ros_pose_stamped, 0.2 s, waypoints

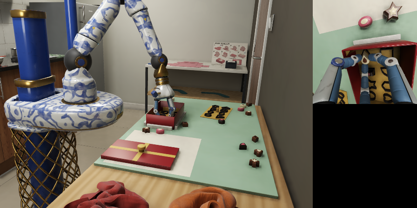R 431 90 45, 23 -18 -96, -73 62 -30, 19, tips 0 -17 146, 16 9 146, -16 9 147. Base. Camera 672 -929 424, -27 92 -29, 96 28 2
pose: {position: {x: 0.4310, y: 0.0899, z: 0.0449}, orientation: {x: -0.417, y: 0.897, z: -0.134, w: 0.067}}
gripper: {position: 0.0193}
thumb: {thumb_x: 0.0000, thumb_y: -0.0167, thumb_z: 0.1462}
index: {index_x: 0.0160, index_y: 0.0088, index_z: 0.1463}
middle: {middle_x: -0.0156, middle_y: 0.0090, middle_z: 0.1467}
base: {forward: 0.0000, left: 0.0000, turn_left: 0.000}

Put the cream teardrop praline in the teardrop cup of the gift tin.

pose: {position: {x: 0.4307, y: 0.0899, z: 0.0457}, orientation: {x: -0.416, y: 0.898, z: -0.130, w: 0.066}}
gripper: {position: 0.0045}
thumb: {thumb_x: 0.0000, thumb_y: -0.0145, thumb_z: 0.1453}
index: {index_x: 0.0131, index_y: 0.0072, index_z: 0.1450}
middle: {middle_x: -0.0121, middle_y: 0.0072, middle_z: 0.1452}
base: {forward: 0.0000, left: -0.0002, turn_left: -0.001}
